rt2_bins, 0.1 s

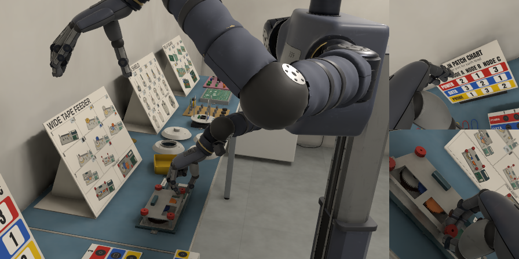R 338 -149 50, 0 -1 -100, 100 -2 0, 13, tips 17 33 123, 24 61 124, 6 61 124, -10 41 62, -21 39 56. L 559 253 503, 0 0 -100, -100 0 0, 96, tips 15 12 123, 21 -106 124, 4 -106 125, -13 -107 122, -28 -104 102. Base. Camera 475 1068 699, -12 -93 -35, -99 10 7

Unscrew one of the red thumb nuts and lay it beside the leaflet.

0 128 128 128 126 128 172 255 128 128 128 128 128 128 128 128 128 128 128 126 128 129 128 128 128 128 128 128 128 0 128 128 128 128 128 128 128 128 128 128 128 128 128 128 128 128 128 128
